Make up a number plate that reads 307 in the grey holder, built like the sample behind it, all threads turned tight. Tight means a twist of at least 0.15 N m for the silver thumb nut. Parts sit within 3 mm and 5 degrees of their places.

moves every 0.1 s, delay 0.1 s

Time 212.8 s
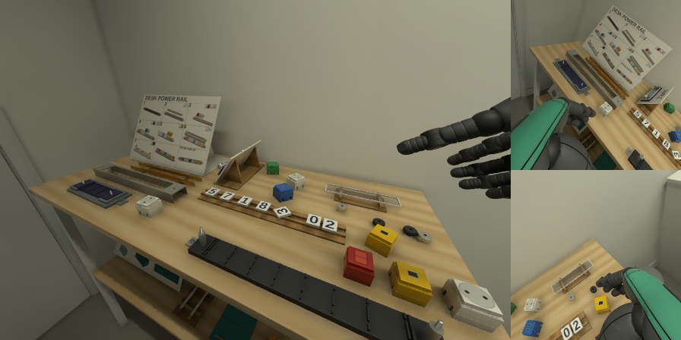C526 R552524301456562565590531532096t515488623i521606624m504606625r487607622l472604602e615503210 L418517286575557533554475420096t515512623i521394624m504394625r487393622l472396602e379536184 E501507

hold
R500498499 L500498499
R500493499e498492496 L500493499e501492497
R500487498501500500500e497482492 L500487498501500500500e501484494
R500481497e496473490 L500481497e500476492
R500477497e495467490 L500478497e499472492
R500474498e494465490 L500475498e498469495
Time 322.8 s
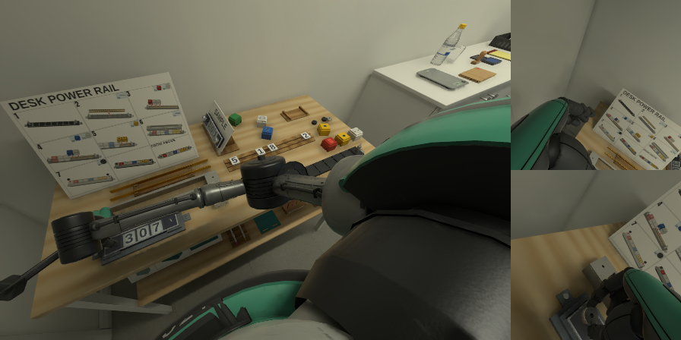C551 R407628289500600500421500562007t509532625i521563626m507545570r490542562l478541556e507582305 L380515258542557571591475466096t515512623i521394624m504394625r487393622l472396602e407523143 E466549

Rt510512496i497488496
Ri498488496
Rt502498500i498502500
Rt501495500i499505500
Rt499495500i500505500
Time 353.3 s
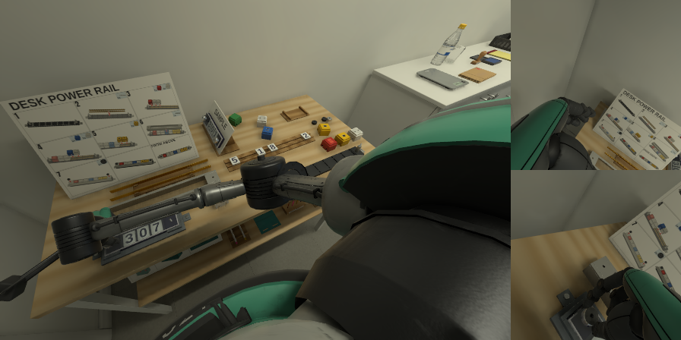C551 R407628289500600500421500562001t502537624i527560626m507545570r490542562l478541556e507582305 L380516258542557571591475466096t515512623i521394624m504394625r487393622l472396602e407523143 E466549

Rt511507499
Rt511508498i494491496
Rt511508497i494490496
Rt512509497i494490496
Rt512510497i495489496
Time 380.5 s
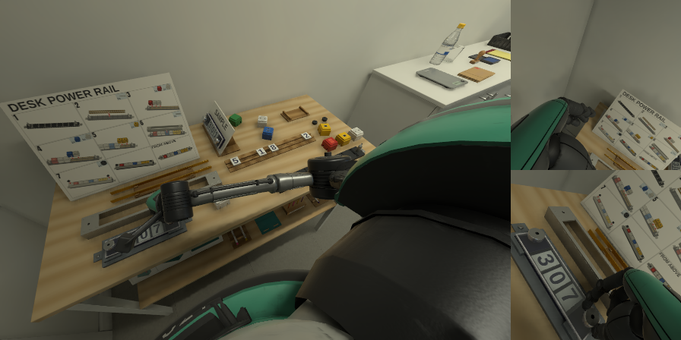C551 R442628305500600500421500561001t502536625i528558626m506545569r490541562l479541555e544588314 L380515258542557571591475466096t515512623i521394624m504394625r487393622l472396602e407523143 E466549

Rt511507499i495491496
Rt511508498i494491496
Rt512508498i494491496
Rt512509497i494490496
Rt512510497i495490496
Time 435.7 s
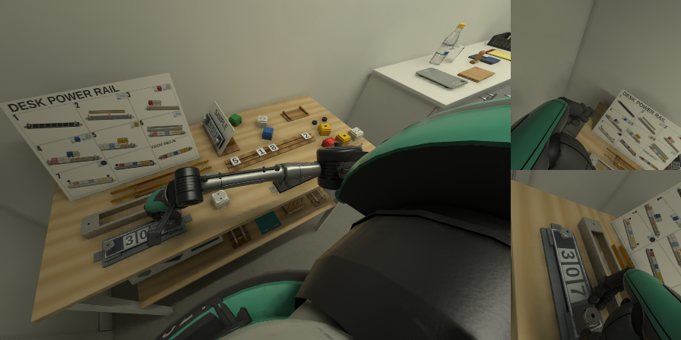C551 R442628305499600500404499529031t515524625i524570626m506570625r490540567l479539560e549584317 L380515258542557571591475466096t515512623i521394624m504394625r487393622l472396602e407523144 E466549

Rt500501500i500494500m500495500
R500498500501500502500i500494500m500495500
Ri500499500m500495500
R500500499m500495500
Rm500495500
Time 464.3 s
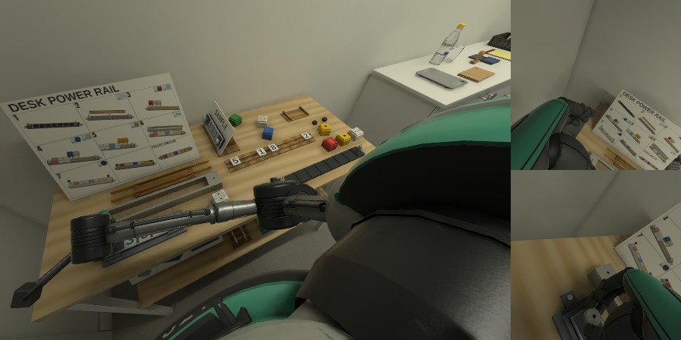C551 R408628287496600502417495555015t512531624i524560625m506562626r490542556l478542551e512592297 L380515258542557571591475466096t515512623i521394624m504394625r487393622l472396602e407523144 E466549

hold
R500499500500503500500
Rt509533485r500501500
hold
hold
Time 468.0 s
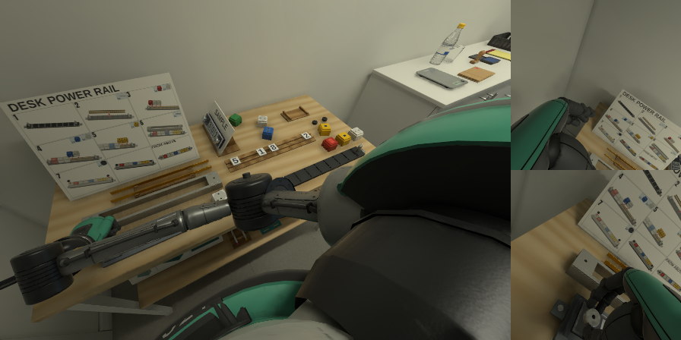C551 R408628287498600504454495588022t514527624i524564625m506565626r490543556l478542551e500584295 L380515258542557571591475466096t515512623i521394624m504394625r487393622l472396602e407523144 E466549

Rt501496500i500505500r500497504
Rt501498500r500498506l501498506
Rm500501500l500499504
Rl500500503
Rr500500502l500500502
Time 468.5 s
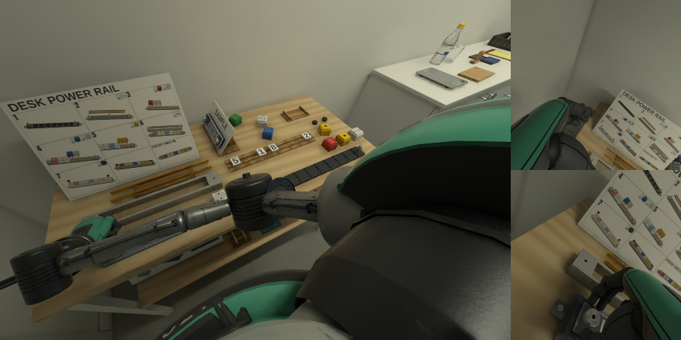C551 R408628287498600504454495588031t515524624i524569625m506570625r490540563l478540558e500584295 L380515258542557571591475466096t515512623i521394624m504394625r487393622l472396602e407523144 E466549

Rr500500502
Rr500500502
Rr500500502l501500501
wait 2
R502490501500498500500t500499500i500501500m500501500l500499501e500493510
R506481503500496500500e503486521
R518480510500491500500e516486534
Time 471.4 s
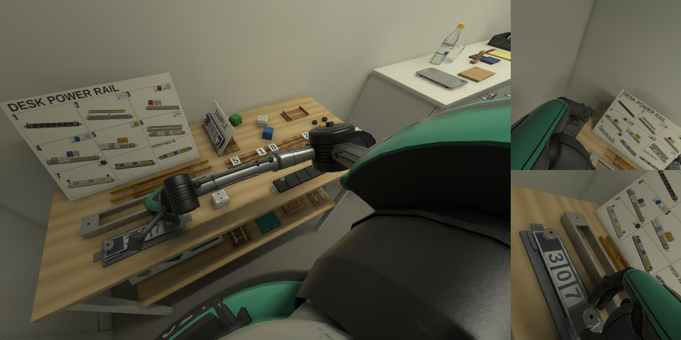C551 R442627305500600500412500548032t515523624i524570625m506571625r490540566l479539560e544575324 L380515258542557571591475466096t515512623i521394624m504394625r487393622l472396602e407523144 E466549

R500502500
hold
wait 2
R500500500
R500501500500501501500
hold
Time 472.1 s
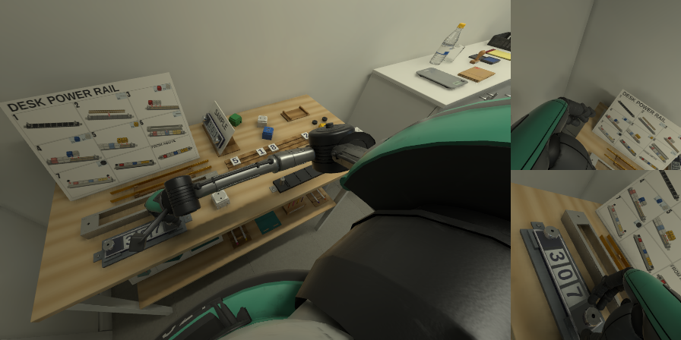C551 R442628305500600500413500549032t514523624i524570625m506571625r490540566l479539560e544575324 L380515258542557571591475466096t515512623i521394624m504394625r487393622l472396602e407523144 E466549

hold
R501500500501500502500t501503500i500498500m500497500
R502498500502500504500t501505500i500496500m500495500
R501498499502500504500
R501499500t500504500i500496500m500495500
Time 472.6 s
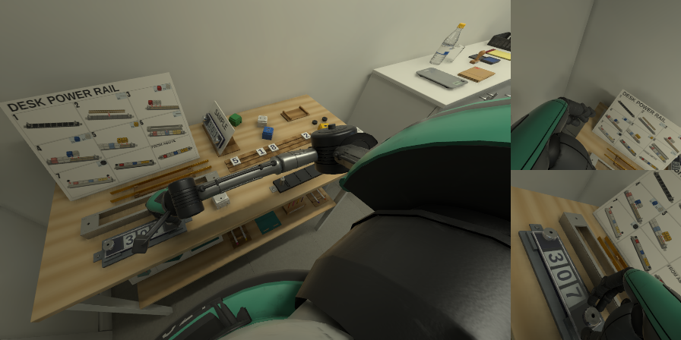C551 R442628305495600502413495549025t515527624i524567625m506566625r490540566l479539560e546576323 L380515258542557571591475466096t515512623i521394624m504394625r487393622l472396602e407523144 E466549

Rt500503500i500496500m500495500
Rt500503500i500496500m500495500
Rt500504500i500496500m500495500
Rt500505499i499498500m500497499
Rt502519494i498492497m500492496r500500498l501501498
Rt503531487i497486494m500486492r500500497
Rt504533485i498484494m499485492l501500497
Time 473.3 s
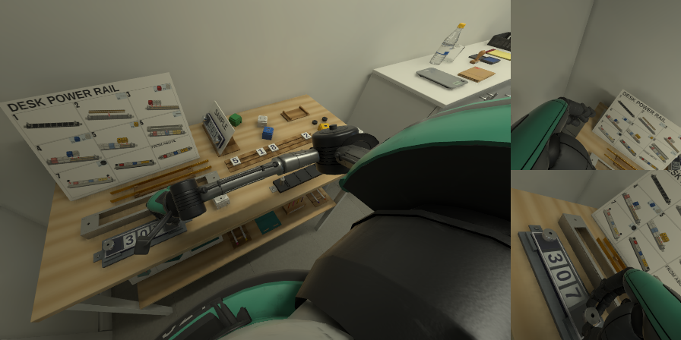C551 R443628305495600502413495549016t515531624i523563625m507561625r490540564l479539558e546576323 L380515258542557571591475466096t515512623i521394624m504394625r487393622l472396602e407523144 E466549

Rt504533486i498483494m499484492r500500497l501500497
R499499500500503500500t503532486r500500497
R499499500500506500500r500500497l500500498
R500499499500510500500r500500497l500500498
R500500499500512500500
R500500499500509500500t505532485r500501497l500501498
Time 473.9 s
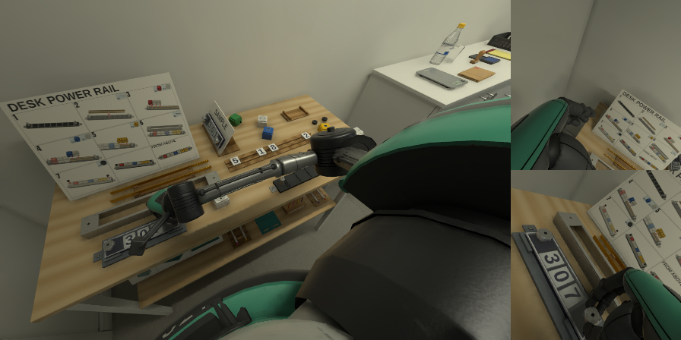C551 R443628305495600503418495557015t514531624i525562625m506561625r490540559l479539554e544578322 L380515258542557571591475466096t515512623i521394624m504394625r487393622l472396602e407523143 E466549

hold
hold
R500499500500507500500t508532486m499483492r500501499l500501499
R500499500500514500500
R499499499500517500500e486508493
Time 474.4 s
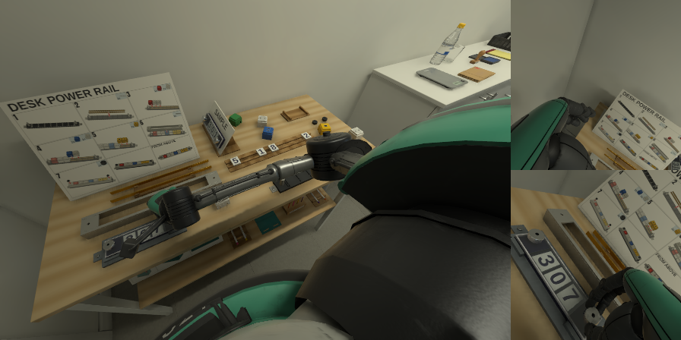C551 R442628304496600503425495566015t512531624i525561625m506562625r490541557l478541552e541580320 L380515258542557571591475466096t515512623i521394624m504394625r487393622l472396602e407523143 E466549

R499499500500517500500r499501499l500501499
R499499500500511500500
R500500500t512532486m499482491r499501499
hold
hold
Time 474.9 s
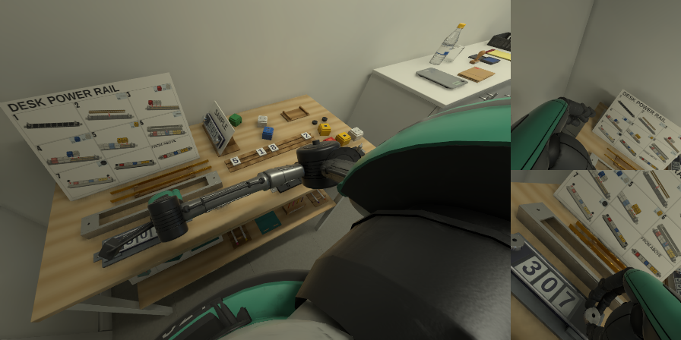C551 R442628304496600503439495579014t510532623i526561625m506561625r490543556l478542551e538582318 L380515258542557571591475466096t515512623i521394624m504394625r487393622l472396602e407523144 E466549

R500499500500504500500
R500499500500508500500t514532486i495484494
R500500500500510500500
R499500499500510500500t514533485m499485492
hold
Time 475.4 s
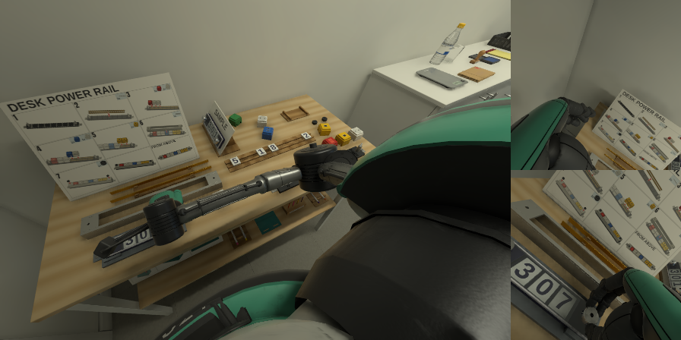C551 R443628305497600504448495585014t511532623i524562625m506559624r489543556l478542551e535584316 L380515258542557571591475466096t515512623i521394624m504394625r487393622l472396602e407523143 E466549

hold
hold
R500500500t515533485i497482493m499487494
hold
hold
Rt514532485i496479492m501492496
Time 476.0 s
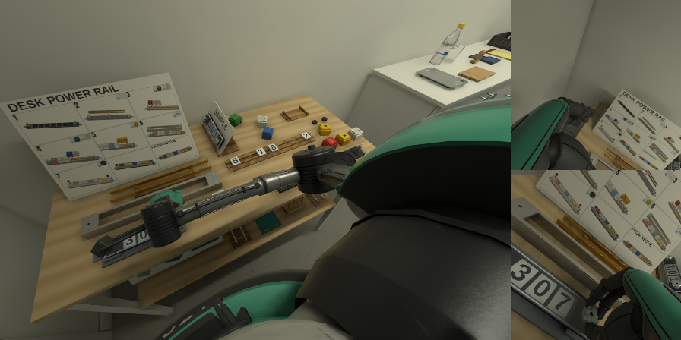C551 R443628305497600504450495586011t513533623i525563626m505556623r489543556l478542551e535584316 L380515258542557571591475466096t515512623i521394624m504394625r487393622l472396602e407523143 E466549

Rt513529488i496481493m501493497
Rt506514496i498491498m500497499
Rt499500500i499500500m499500500
Rt500499500i500501500m499501500
Rt501499499i500502499m500501499
Rt501499499i500502499m500502499
Rt501497500i500504500m500504500
Rt502493501i499506500m501511501r500500503l501498502
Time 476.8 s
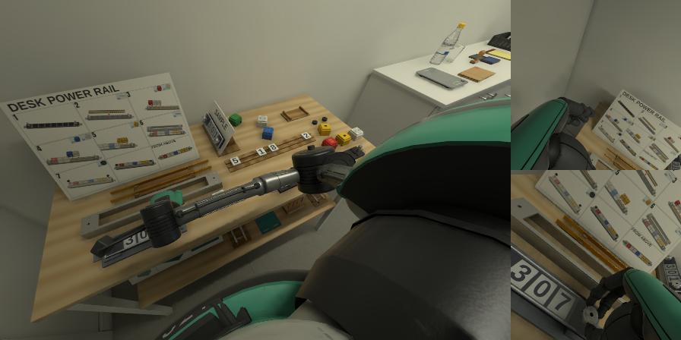C551 R443628305497600504450495587017t512530623i525566625m504558623r489543556l478542551e535584316 L380515258542557571591475466096t515512623i521394624m504394625r487393622l472396602e407523143 E466549

Rt503493501i499503500m501512501r500499504l500499503
Rt502496501m502510501r500498507l501498506
R500500500t501500500m501503501r500499504l500499503
Rt501501500m501499501r500500504l501498503
Rr500500502l501499503
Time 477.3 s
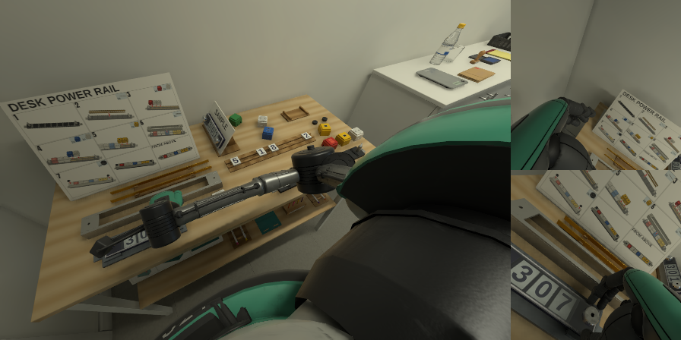C551 R443628305497600504450495586032t514524624i524570625m506571625r490541562l478540556e535585316 L380515258542557571591475466096t515512623i521394624m504394625r487393622l472396602e407523144 E466549

Rr500500502
Rr500500502
hold
Rr500499501
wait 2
R500487499t500496500i500504500m500505500
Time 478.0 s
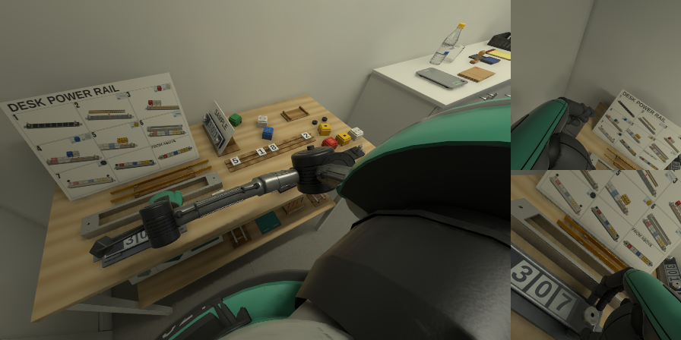C551 R443628305497600504450495586031t515524624i524570625m506569625r490540566l479539559e535585316 L380515258542557571591475466096t515512623i521394624m504394625r487393622l472396602e407523144 E466549

R499474499t500490500i500509500m500510500
R498459500t500487500i500512500m500513500
R499452500500501500500m500509500e489487508
R500448500e486485509
R500450500e486485508
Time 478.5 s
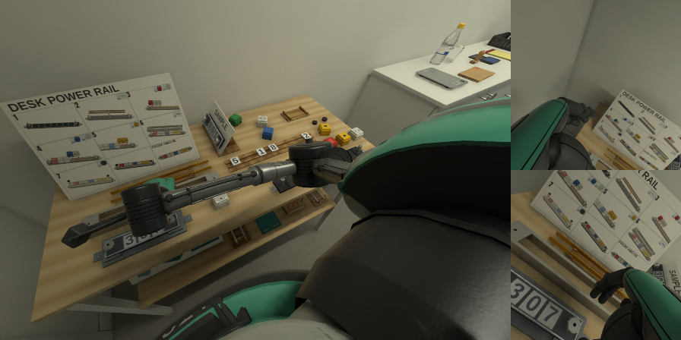C551 R442611305497600504451495587056t515512624i524582625m506583625r490540566l479539559e532582318 L380515258542557571591475466096t515512623i521394624m504394625r487393622l472396602e407523144 E466549

R500459500e487488506
R500470500
R500484500
hold
hold
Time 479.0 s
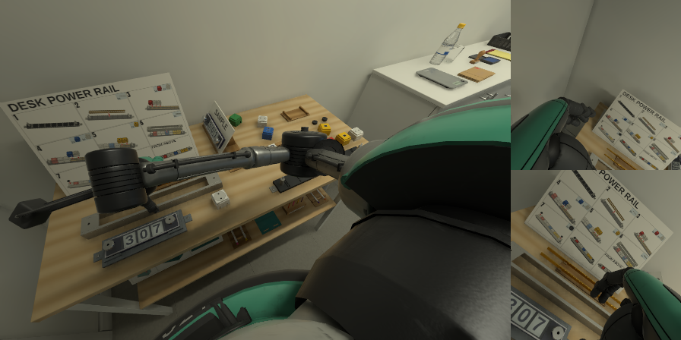C551 R442595304497600504451495587057t515511624i524583625m506583625r490540566l479539559e527576321 L380515258542557571591475466096t515512623i521394624m504394625r487393622l472396602e407523144 E466549

hold
hold
hold
hold
hold
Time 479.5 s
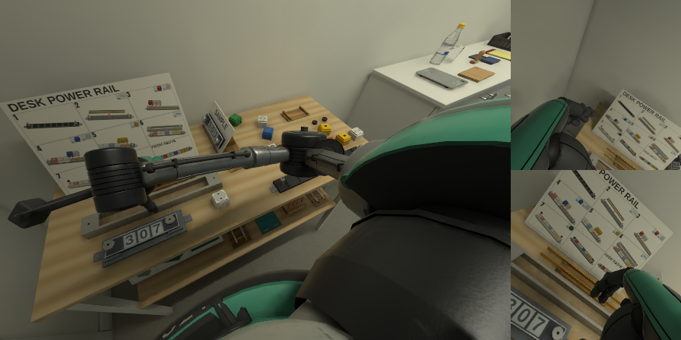C551 R442595304497600504451495587057t515511624i524583625m506583625r490540566l479539559e527576321 L380515258542557571591475466096t515512623i521394624m504394625r487393622l472396602e407523144 E466549

hold
hold
hold
hold
hold
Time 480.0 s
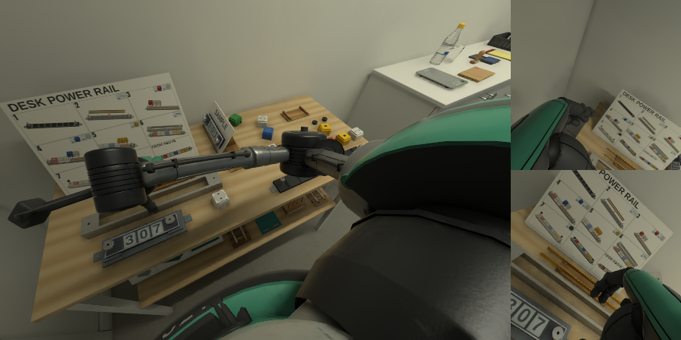C551 R442595304497600504451495587057t515511624i524583625m506583625r490540566l479539559e527576321 L380515258542557571591475466096t515512623i521394624m504394625r487393622l472396602e407523144 E466549

done
